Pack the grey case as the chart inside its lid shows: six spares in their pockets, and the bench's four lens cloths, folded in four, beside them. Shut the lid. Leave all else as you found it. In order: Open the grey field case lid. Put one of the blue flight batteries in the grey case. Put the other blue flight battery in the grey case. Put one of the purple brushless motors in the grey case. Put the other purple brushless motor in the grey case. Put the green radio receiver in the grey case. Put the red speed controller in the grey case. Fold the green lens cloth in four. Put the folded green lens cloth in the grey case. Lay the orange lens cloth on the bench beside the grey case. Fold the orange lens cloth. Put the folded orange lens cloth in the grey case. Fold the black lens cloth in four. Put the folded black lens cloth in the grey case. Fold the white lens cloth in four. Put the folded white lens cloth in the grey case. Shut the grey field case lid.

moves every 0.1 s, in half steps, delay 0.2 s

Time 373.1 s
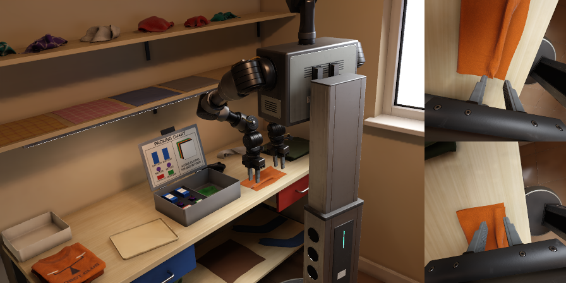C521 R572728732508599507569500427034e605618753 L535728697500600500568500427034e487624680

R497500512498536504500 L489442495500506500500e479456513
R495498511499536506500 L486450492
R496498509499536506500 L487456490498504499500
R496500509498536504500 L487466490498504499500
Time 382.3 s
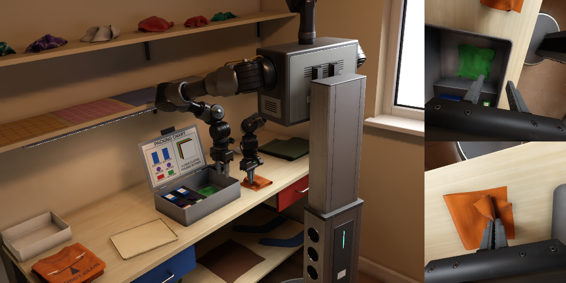C521 R532735707500600500428500431003e583635725 L498704669500600500564500423046e446603653

R489502489492500509524
R489500489491500511500
R489498491491500511503
R488498488492500509500
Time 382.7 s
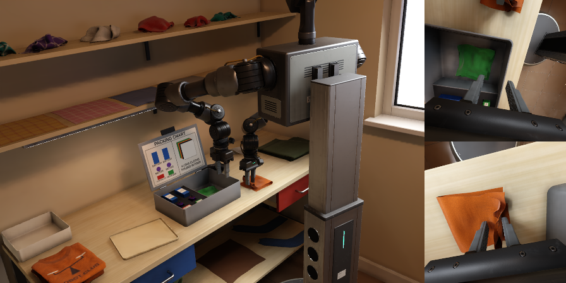C521 R531736705495600495428493431033e585636726 L498704669500600500564500423046e446603653

R485500485492500508500
R485500485
R486500487
R486500487
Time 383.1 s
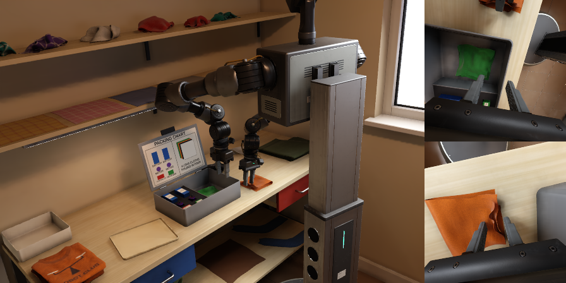C521 R528735703488599489429483432036e588637728 L498704669500600500564500423046e446603653

R487500486
R487500486
R486500487
R486498487
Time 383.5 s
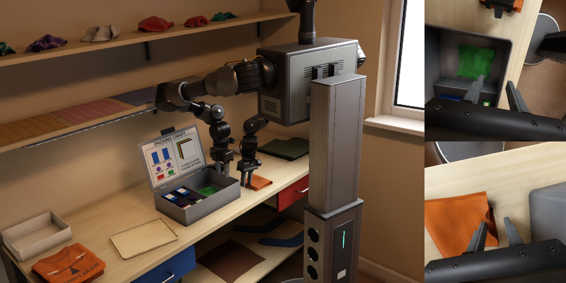C521 R525735700487598488429483432036e585638725 L497704669500600500564500423046e446603653

R488496488
R491488490
R494476493
R501458503503500497500
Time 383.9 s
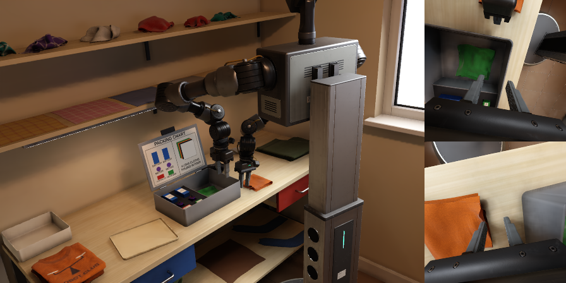C521 R522735698487598488429483432036e583637722 L498704669500600500564500423046e446603653

R512446512505502493510
R531452530507512490500
R547464548510522487500
R557472559512528483500
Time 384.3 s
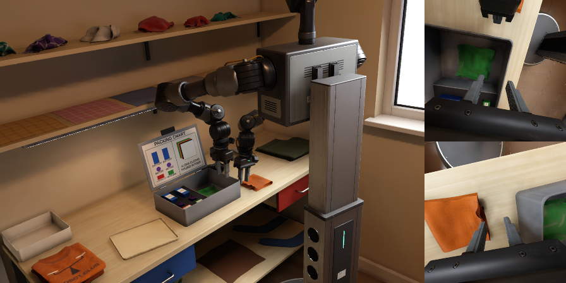C521 R522727698489599490428485432036e582634726 L498704669500600500564500423046e446603653

R554474556511526485500e513478531
R534484536507516490500e504480521
hold
hold
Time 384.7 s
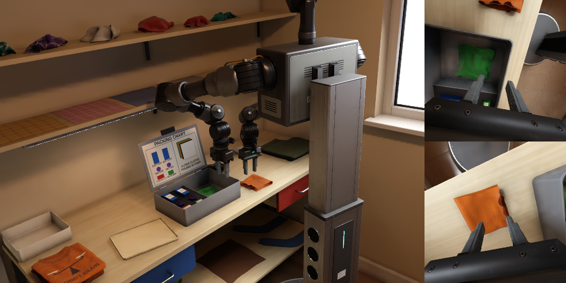C521 R533721708498600499416498445046e586631733 L498704669500600500564500423046e446603653

R499500497500500500500
hold
hold
R518498519497514501500 L506498516
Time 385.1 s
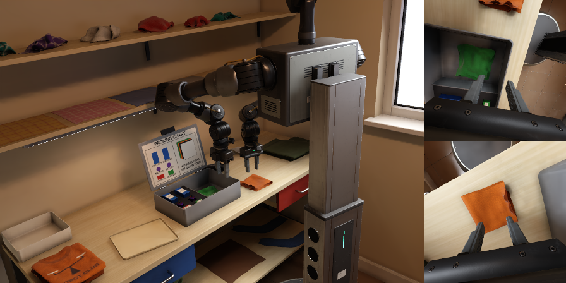C521 R534720710500600500415500447046e586629734 L497704669500600500564500423046e446603653

R534494536495530502500 L513500530
R541494546494536504500 L518500538
R540494543494536504500 L520498541
R536496539494536504500 L518498538
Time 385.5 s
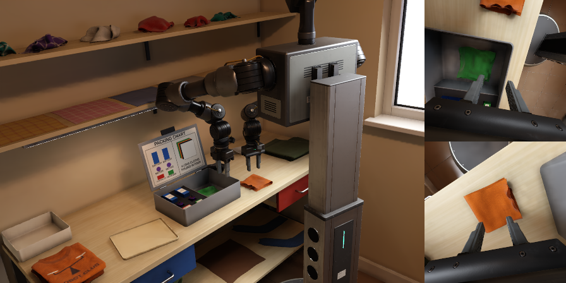C521 R538719714499600498410499456046e591630737 L498704671501600500564500423046e448603655

R531496535494536504500 L518500534501500498500
R526496531494534504500 L516502533502500496500
R521496526495534502500 L517502536504500495500
R516496524494536504500 L519502536504500495500
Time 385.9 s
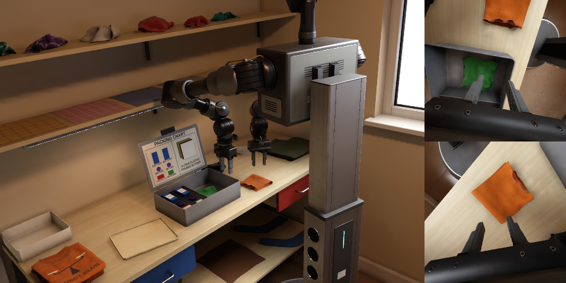C521 R545718722495600495402494481046e603631744 L503704680501600500564500423046e452603661

R511496520494536504500 L521504537502500494500
R506498516493536501500 L521506537502500494500e513502516
R499498508493534501500 L519506536504500495500e513504514
R496498505493534501500 L520508535505500493500e512506512
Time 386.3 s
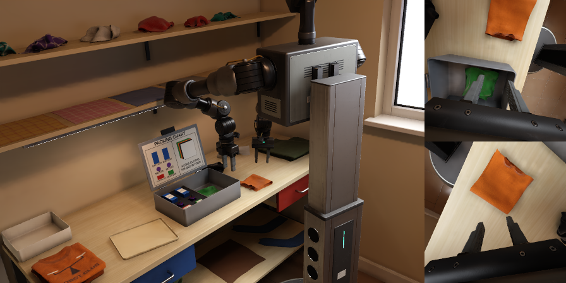C521 R549717728491599492401492507046e612632747 L506704687504600502564499423046e455604664

R494498504492534499500 L520508535505500493500
R494498504490536498500 L520510535504500495500
R492498503492536499500 L520510535504500495500
R490500502492534499500 L523512534502500494500
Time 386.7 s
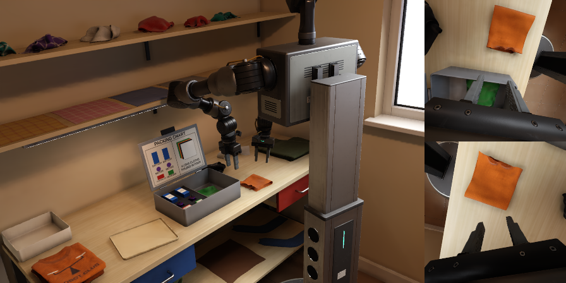C521 R548717729489599489406493532046e614634746 L510706695508600505564499423046e457605667

R489500500493534497500 L522512535502500494500
R487498499493536497500 L520512535504500495500
R486498496492536499500 L521514533505500493500
R484498496492534499500 L523514534505500493500
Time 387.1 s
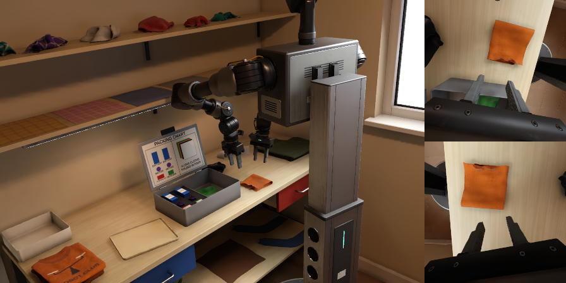C521 R546717730487598486417497556046e614635745 L515709702512599507563498423046e461608670

R483500493492532499500 L522514531504500495500
R488500497494520498500 L514508519
R496500498498508499500 L506504507501500498500
hold
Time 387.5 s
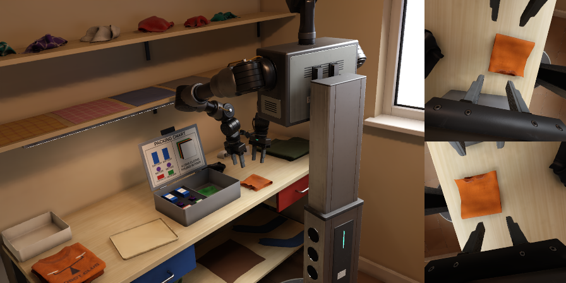C521 R543717729485597484434502575046e613637743 L519711709516598510563498423046e465611672

hold
hold
B500500501
R502500501 L502500501 B500500502
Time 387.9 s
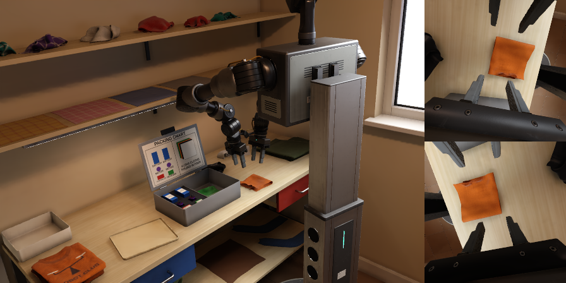C521 R542717729484597484436503577046e612637743 L520712710517598510563497423046e465612672

R504500502 L503500503 B500500505
R506500502500502500500 L505500504500502500500 B500500508
R507500503 L505500504 B500500510
R509500504500502500500 L507498505500502500500 B500500512
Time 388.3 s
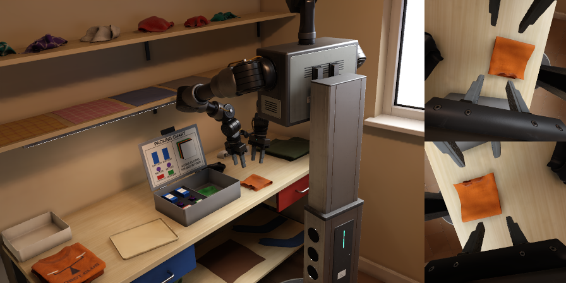C521 R542717728484597484436503577046e612637743 L520712710517598510564497423046e465612672

R513500505500504500500 L511498509500504500500 B500500514
R517500507500506500500 L515500511500506500500 B500500516
R520500509500506500500 L517500512500506500500e518494519 B500500517
R524500510500506500500 L518500514500506500500 B500500519
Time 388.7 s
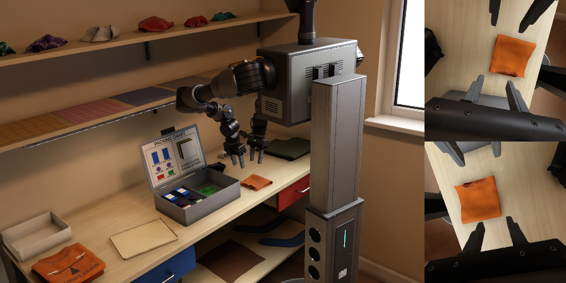C521 R540717728485597483435503576046e610637745 L518712709516598511565497424046e465612669

R526500511500506500500 L521498518500506500500 B500500520
R528500512500506500500 L523500518500506500500 B500500522
R529500514500508500500 L524500521500508500500 B500500523
R529500514500508500500 L526500522500510500500 B500500523
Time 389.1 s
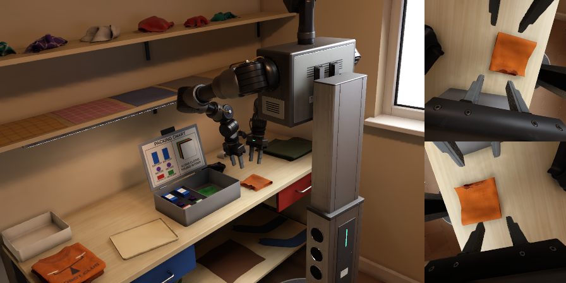C521 R539717727485597483434503575046e609638747 L517712708516598511566497425046e467611666

R532500516500510500500 L527500523500510500500 B500500523
R535500515500510500500 L527500523500508500500 B500500523
R535500515500510500500 L529498523500508500500 B500500524
R534500517500510500500 L527498523500510500500 B500500523
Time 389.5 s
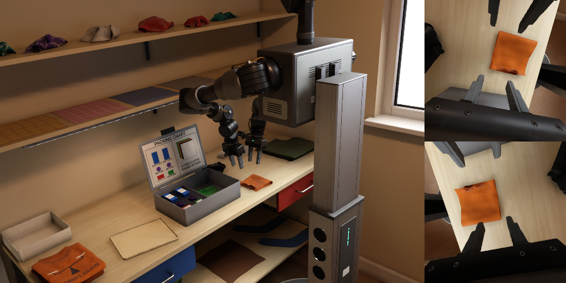C521 R538717727485597483433502574046e607638750 L516712707516598511566497425046e469611662

R532500516500508500500 L527500523500510500500 B500500523
R532500516500508500500 L527500523500510500500 B500500522
R532500516500510500500 L527500523502508501500 B500500520
R533500514500510500500 L526500522502508501500 B500500518
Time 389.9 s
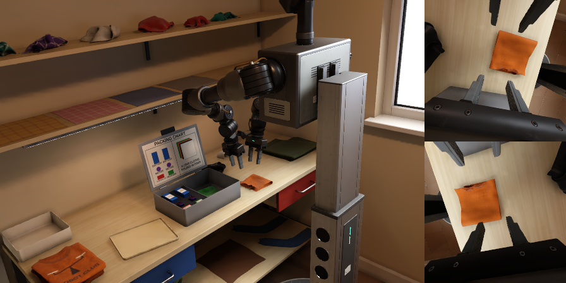C521 R538717727485597483433502574046e606638754 L516712707516598511567497425046e473612658

R531500513500508500500 L526500522500508500500 B500500517
R529500513500508500500 L523500518500508500500e526492526 B500500516
R525500513498506499500 L521500518500508500500e523492523 B500500514
R523500512498506499500 L517498516500506500500 B500500512
